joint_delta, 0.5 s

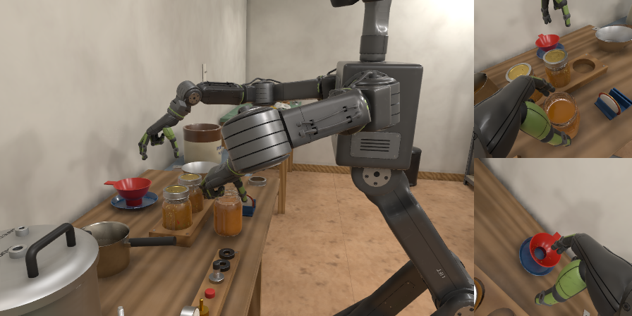R joints 80 23 -78 73 59 -65 37, 640 -83 176, -3 0 -100, 97 25 -3, 89, tips 15 -5 124, 24 99 125, 6 98 126, -10 41 66, -21 39 59. L joints 83 53 -110 133 28 -48 103, 382 73 117, -7 -42 -91, -99 17 0, 87, tips 15 4 125, 24 -97 126, 6 -98 126, -10 -41 64, -22 -40 57. Torso joints 426. Base. Camera 166 1009 500, 19 -94 -27, -98 -20 1

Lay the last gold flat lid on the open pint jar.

R500500500500500500500501t500500500i500501500m500501500r500500499l501500500 L530517504513541502479500t500500500i500500500m499500500r500501501l500500502 B500500500
